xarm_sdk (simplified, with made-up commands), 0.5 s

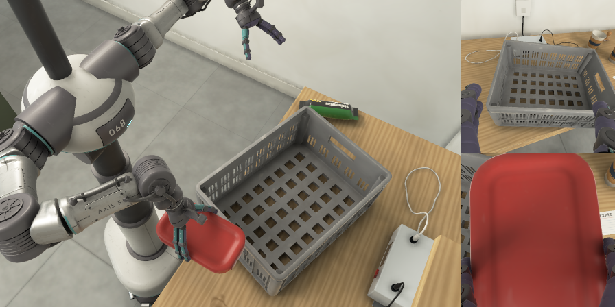R 421 -118 288, 46 2 -89, 3 -100 0, 83, tips 0 -55 93, 8 53 95, -8 55 93. L 319 307 385, 79 -33 -52, -35 -94 6, 83, tips 0 50 96, 8 -49 97, -8 -49 97. Camera 613 -323 1016, -28 46 -84, 85 53 1
right.set_servo_cartesian([420.8, -118.1, 288.1, -179.9, -27.5, 1.7])
right.set_gripper_position(850)
right.move_thumb(0.0, -55.0, 92.8)
right.move_index(7.6, 52.7, 94.6)
right.move_middle(-7.6, 54.9, 93.4)
left.set_servo_cartesian([319.2, 306.8, 384.9, 173.8, -58.7, -15.3])
left.set_gripper_position(850)
left.move_thumb(0.0, 50.0, 96.0)
left.move_index(7.6, -49.4, 96.7)
left.move_middle(-7.6, -49.4, 96.7)

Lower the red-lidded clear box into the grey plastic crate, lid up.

right.set_servo_cartesian([450.8, -9.0, 291.6, -179.9, -27.7, 8.1])
right.set_gripper_position(842)
right.move_thumb(0.0, -46.9, 96.4)
right.move_index(7.6, 43.7, 97.6)
right.move_middle(-7.6, 48.2, 96.6)
left.set_servo_cartesian([319.2, 307.0, 384.8, 173.8, -58.7, -15.2])
